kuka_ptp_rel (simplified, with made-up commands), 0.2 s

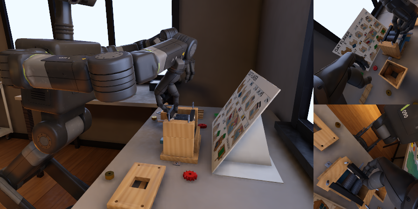R joints 94 15 -78 86 109 -100 -113, 439 5 154, 29 19 -94, -95 -5 -31, 9, tips 15 36 124, 23 60 125, 6 59 125, -10 42 56, -22 41 51. L joints 115 72 -92 120 92 -65 17, 446 255 222, 0 0 -100, -85 53 0, 26, tips 15 -26 124, 24 -67 125, 6 -67 125, -10 -40 66, -22 -39 59. Torso joints 226. Base. Camera 573 -701 377, -25 93 -28, 97 25 -2

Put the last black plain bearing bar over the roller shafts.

R: PTP_REL {A1 -0.75, A2 0.47, A3 0.62, A4 -0.33, A5 0.79, A6 0.13, A7 -0.78}
R: GRIP(0.0)
L: GRIP(26.3)
